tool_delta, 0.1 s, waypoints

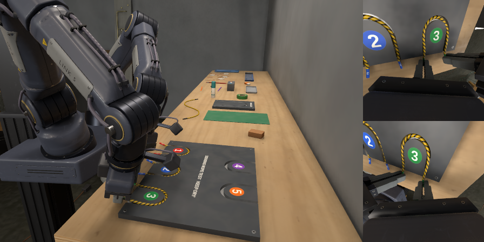R -140 325 451, -26 90 35, 1 36 -93, 4. L -128 330 523, -22 92 -31, -31 -37 -88, 4. Base. Camera 1215, 0 33 94, 100 1 0

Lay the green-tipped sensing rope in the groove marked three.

R500499501500495501496 L500499503500501500496 B500500500
